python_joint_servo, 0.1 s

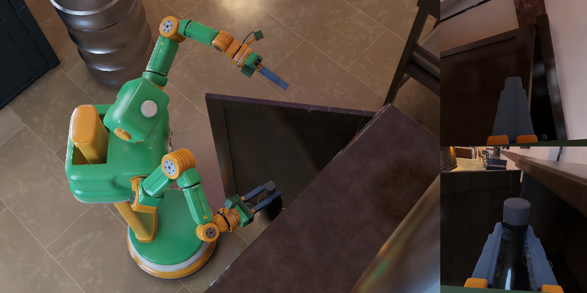R joints 148 -15 124 118 113 100 -122, 455 -184 1115, 80 57 -17, 58 -81 1, 27. L joints 140 62 -114 101 -71 34 86, 503 144 1143, 79 -53 -30, 14 -32 94, 0. Torso joints 703. Camera 423 -767 2712, -7 41 -91, 100 -1 -8
right.servo_j([2.586, -0.263, 2.164, 2.059, 1.977, 1.740, -2.137])
right.gripper.move(0.027)
left.servo_j([2.440, 1.083, -1.985, 1.760, -1.240, 0.596, 1.499])
left.gripper.move(0.000)
torso.move(0.703)

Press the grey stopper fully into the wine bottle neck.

right.servo_j([2.604, -0.270, 2.155, 2.043, 1.968, 1.735, -2.104])
right.gripper.move(0.000)
left.servo_j([2.462, 1.075, -1.990, 1.746, -1.215, 0.611, 1.487])
torso.move(0.677)
